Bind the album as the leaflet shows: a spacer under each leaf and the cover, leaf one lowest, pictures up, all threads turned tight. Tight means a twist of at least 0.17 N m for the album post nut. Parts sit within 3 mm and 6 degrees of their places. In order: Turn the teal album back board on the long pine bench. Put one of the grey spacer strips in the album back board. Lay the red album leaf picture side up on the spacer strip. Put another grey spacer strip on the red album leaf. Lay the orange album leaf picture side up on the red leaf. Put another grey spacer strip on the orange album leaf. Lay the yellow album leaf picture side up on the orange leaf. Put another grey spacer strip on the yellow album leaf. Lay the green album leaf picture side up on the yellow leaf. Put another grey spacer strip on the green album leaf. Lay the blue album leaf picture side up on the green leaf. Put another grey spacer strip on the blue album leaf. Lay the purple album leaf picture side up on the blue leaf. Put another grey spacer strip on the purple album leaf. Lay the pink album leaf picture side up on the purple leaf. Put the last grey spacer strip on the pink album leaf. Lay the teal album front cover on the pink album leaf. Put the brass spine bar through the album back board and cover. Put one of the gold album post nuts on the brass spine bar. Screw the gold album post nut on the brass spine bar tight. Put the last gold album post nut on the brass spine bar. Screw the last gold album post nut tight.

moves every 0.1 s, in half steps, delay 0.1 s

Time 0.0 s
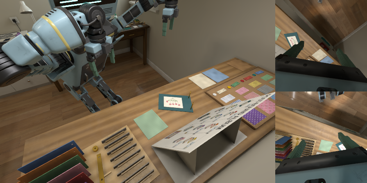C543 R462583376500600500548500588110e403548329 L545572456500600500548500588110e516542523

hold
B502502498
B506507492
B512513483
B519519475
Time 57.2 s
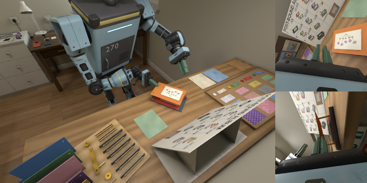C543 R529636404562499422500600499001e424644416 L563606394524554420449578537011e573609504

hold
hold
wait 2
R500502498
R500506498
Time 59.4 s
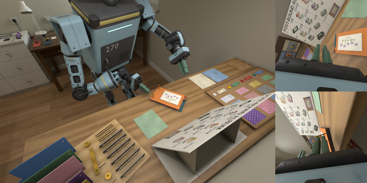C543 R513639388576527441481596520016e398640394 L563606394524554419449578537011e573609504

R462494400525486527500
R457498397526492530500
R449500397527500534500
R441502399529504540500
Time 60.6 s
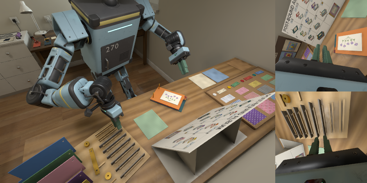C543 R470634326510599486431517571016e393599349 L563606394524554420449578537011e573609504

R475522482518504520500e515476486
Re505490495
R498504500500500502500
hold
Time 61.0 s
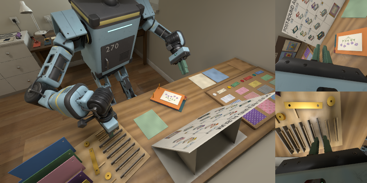C543 R466637322497600497432500573016e395596347 L563606394524554420449578537011e573609504

hold
R502512500
R502526500
R500534500
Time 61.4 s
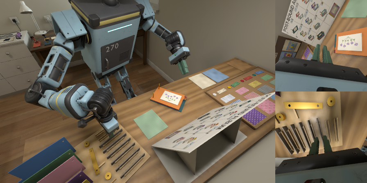C543 R466639322496600497432500573016e395597348 L563606394524554420449578537011e573609504

R500534498
R500524498
R500512500500500500484
R502504500
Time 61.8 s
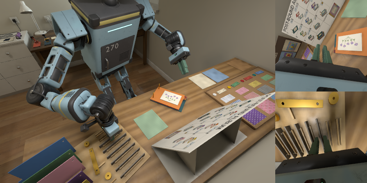C543 R465645322496600497432500573015e395599349 L563606394524554420449578537011e573609504

hold
hold
hold
R503480503498500499500
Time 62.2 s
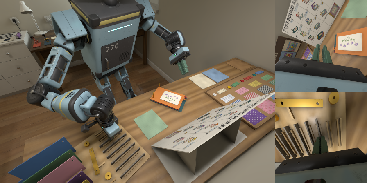C543 R466645322496600497432500573003e395599349 L563606394524554420449578537011e573609504

R508454506495500495500
R532454527483496482500
R564474556466492465500
R583492576459490453500
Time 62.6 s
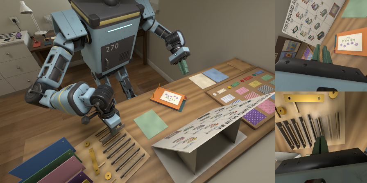C543 R473637328511598483431520570003e393599349 L563606394524554420449578537011e573609504

R591500582457488447500
R592500586459486446500
R589494591464486447500
R584486594466486449500
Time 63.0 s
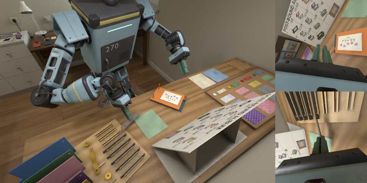C543 R493636347550576458443565551003e392610357 L563606394524554420449578537011e573609504

R578480596466488449500
R573476599469488450500
R568476602470490454500
R564478603471492460500
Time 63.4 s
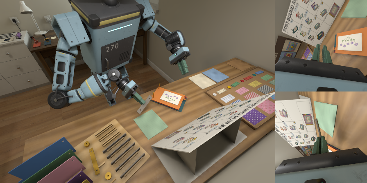C543 R510631370576542450469591528003e398626370 L563606394524554420449578537011e573609504

R560482604472494464500e547560577
R555492603473498468500e549552578
R550502599474500472500e548544581
R538512575478500477500e532528562
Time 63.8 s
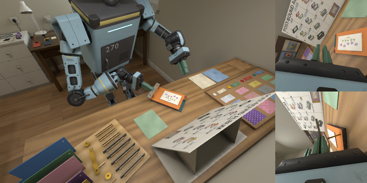C543 R522629393583511446492599508003e409638388 L563606394524554420449578537011e573609504

R522524544483500484500
R509522518491500490500
R501512506
hold
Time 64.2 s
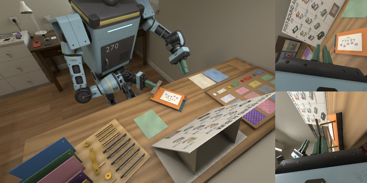C543 R525633399584500446500600500003e411640394 L563606394524554420449578537011e573609504

hold
R501500498498500500500
R500502498
R498502499500498500500
R498506499
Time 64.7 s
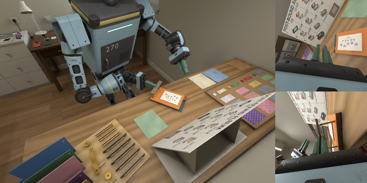C543 R525633399584500446500600499003e410640393 L563606394524554420449578537011e573609504

R500508498
R500510500
R500512500
R500510500
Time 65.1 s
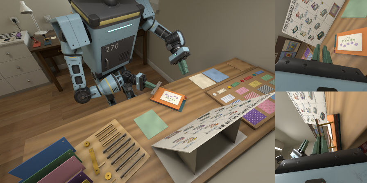C543 R525635399584500447500600500003e410640393 L563606394524554420449578537011e573609504

R500510500
hold
R500506500
R500500500
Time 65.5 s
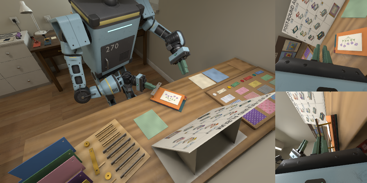C543 R525636399584499446500600499003e409640393 L563606394524554420449578537011e573609504

hold
hold
hold
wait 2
R500502500
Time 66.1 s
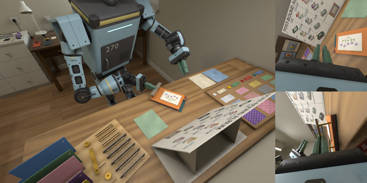C543 R525636399585500447500600500003e409640393 L563606394524554420449578537011e573609504

R500506500
R502512500
R502516500
R500522500
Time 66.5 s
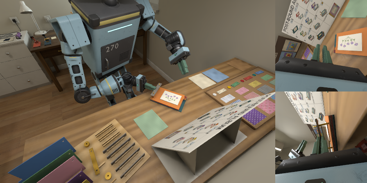C543 R525639399584500447500600500003e409640394 L563606394524554420449578537011e573609504

R498524500500500500510
R498516500500500500507
R500506500
hold
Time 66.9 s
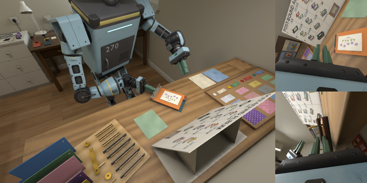C543 R525642399585500447500600500010e409641394 L563606394524554420449578537011e573609504

R496500501
R473498515
R448494524501502498500
R436474494510516483500
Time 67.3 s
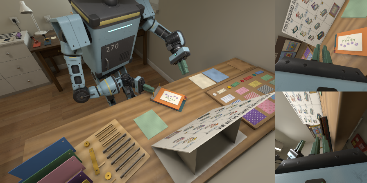C543 R519642402584500446501600500010e404641396 L563606394524554420449578537011e573609504

R435450455519530468500e466500511
R441440424524536463500e477496500
R448440402523536461506
R453444390523538459500
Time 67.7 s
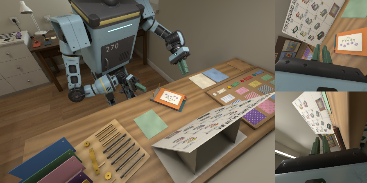C543 R506630387567490426528595513016e398640396 L563606394524554419449578537011e573609504

R455452388523538459500
R457458387518540458500e515502492
R456464385516542457500e526502489
R458472383516544457500e533502493
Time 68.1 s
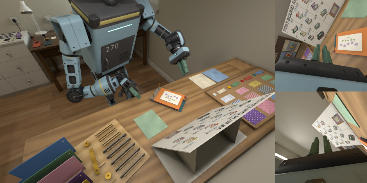C543 R496620361538485409561579512016e400640395 L563606394524554420449577537011e573609504

R459476380513544455500e544502493
R459482380513546455500e554500492
R459488382513548455500e563498490
R459492382513548455500e573492485
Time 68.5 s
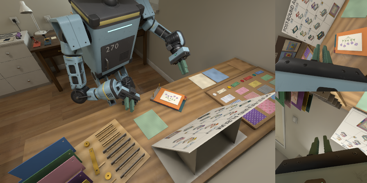C543 R486616335499488401585553493016e412640393 L563606394524554419449578537011e573609504

R460498384516548457500e579486480
R460500384516550457500e586478472
R462504386514550459500e588468463
R463508388512548460500e584456456
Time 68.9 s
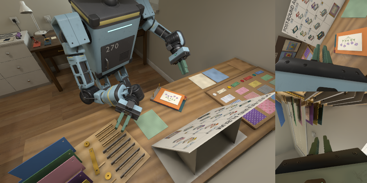C543 R477617310461505408589526463016e429635386 L563606394524554420449578537011e573609504

R463512388513546462500
R461518390511544462500
R459524397509542465500
R460524417510534468500
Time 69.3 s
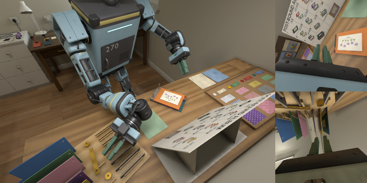C543 R468621286436526428576505435016e445621374 L563606394524554420449578537011e573609504

R466522439508526475500
R481514468505514486500
R495504489
hold
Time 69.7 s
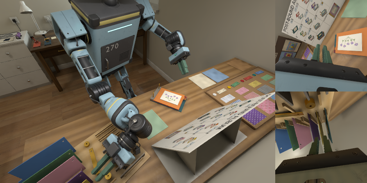C543 R463624278431536437567500426016e449613368 L563606394524554420449578537011e573609504

hold
R492506492
R483512484
R480516480
